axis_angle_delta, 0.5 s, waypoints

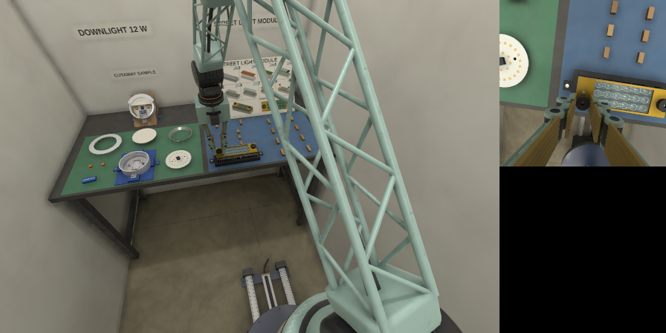R 777 178 91, 0 0 -100, 1 -100 0, 25. Camera 57 194 755, 65 -14 -74, -21 -98 0

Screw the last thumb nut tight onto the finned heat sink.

position: 1.3 0.0 0.0; gripper: 1.6
